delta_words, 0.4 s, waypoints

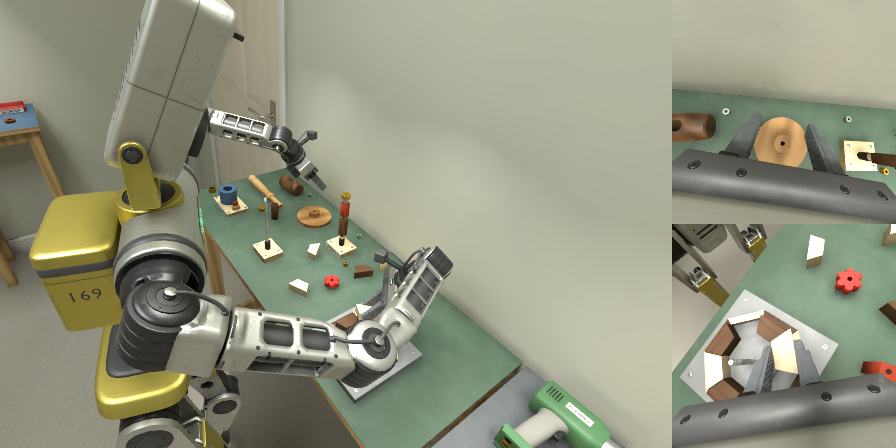R 124 709 633, -56 82 10, 16 0 99, 27. L -17 645 1115, 54 79 29, 47 0 -88, 58. Base. Camera 780, 4 59 81, 100 -7 0

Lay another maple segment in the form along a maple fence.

R down 10 tipaway 0 close 12 L right 0 B500500500
